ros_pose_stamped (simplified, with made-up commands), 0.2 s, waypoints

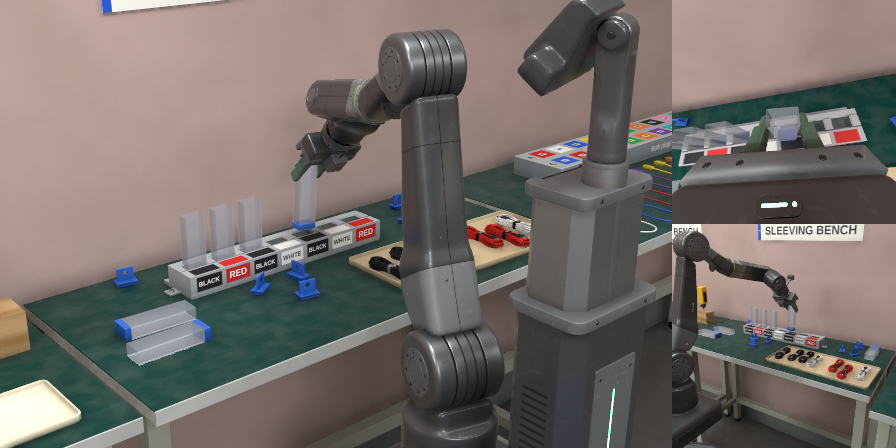R 637 -181 176, 71 1 -70, -6 -100 -7, 40. Base. Camera -789 907 739, 73 -59 -35, -63 -77 -1
pose: {position: {x: 0.6367, y: -0.1808, z: 0.1760}, orientation: {x: -0.921, y: 0.039, z: -0.387, w: 0.021}}
gripper: {position: 0.0400}
base: {forward: 0.0000, left: 0.0000, turn_left: 0.000}

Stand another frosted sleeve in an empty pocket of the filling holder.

pose: {position: {x: 0.6504, y: -0.1816, z: 0.1732}, orientation: {x: -0.923, y: 0.003, z: -0.384, w: 0.002}}
gripper: {position: 0.0378}
